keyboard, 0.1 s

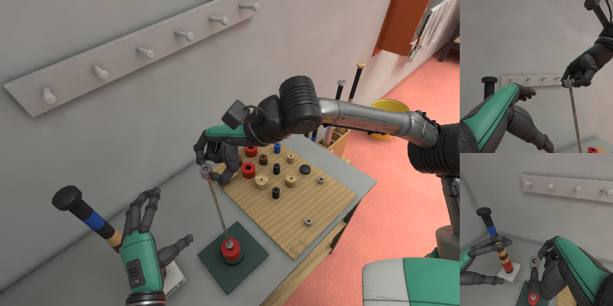R -85 379 281, -42 84 -35, -64 1 77, 10, tips 18 29 107, 18 63 107, 7 45 63, -10 43 56, -22 42 51. L -164 427 223, 21 44 88, 46 75 -48, 96, tips 15 12 123, 21 -106 124, 4 -106 125, -13 -107 122, -28 -104 102. Base. Camera 839, -9 75 66, 99 11 0

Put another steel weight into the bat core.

R> f22 x10 thumb 0 1 0 index 1 -1 0
